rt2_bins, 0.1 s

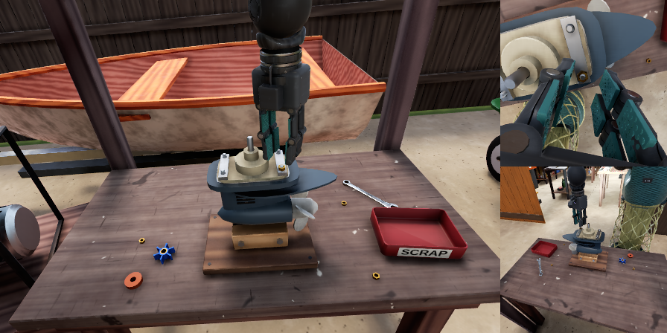R 682 -282 286, 0 0 -100, -31 -95 0, 32. Base. Camera 237 -330 553, 80 20 -56, 20 -98 -7

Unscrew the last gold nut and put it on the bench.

0 128 128 125 128 128 128 183 128 128 128
